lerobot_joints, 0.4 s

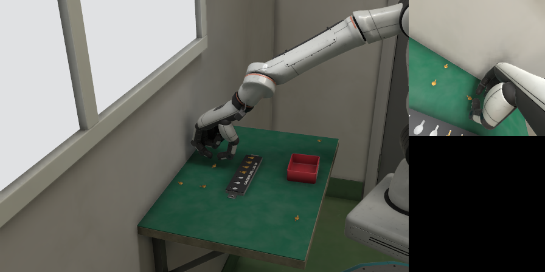R joints -32 5 116 -30 30 26, 558 286 19, -1 -1 -100, 96 27 -1, 3, tips 24 49 154, 25 85 157, 9 61 105, -14 57 94, -31 55 85. Torso joints 317. Camera -288 1255 767, 60 -65 -46, -75 -66 -4
{"j1.pos": -31.6, "j2.pos": 4.7, "j3.pos": 115.8, "j4.pos": -30.4, "j5.pos": 29.9, "j6.pos": 25.9, "grip.pos": 2, "thumb_x.pos": 24.1, "thumb_y.pos": 49.0, "thumb_z.pos": 154.1, "index_x.pos": 25.4, "index_y.pos": 85.1, "index_z.pos": 156.6, "middle_x.pos": 8.6, "middle_y.pos": 61.4, "middle_z.pos": 105.5, "ring_x.pos": -14.0, "ring_y.pos": 56.8, "ring_z.pos": 93.7, "little_x.pos": -30.6, "little_y.pos": 55.2, "little_z.pos": 84.8, "t1.pos": 317.0}

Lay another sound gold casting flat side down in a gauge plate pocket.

{"j1.pos": -32.3, "j2.pos": 5.4, "j3.pos": 116.6, "j4.pos": -32.0, "j5.pos": 28.1, "j6.pos": 29.3, "grip.pos": 2, "thumb_x.pos": 24.0, "thumb_y.pos": 48.9, "thumb_z.pos": 154.0, "index_x.pos": 25.3, "index_y.pos": 84.9, "index_z.pos": 156.5, "middle_x.pos": 8.5, "middle_y.pos": 61.5, "middle_z.pos": 105.7, "ring_x.pos": -14.0, "ring_y.pos": 57.3, "ring_z.pos": 93.3, "little_x.pos": -30.3, "little_y.pos": 55.2, "little_z.pos": 85.0, "t1.pos": 317.0}
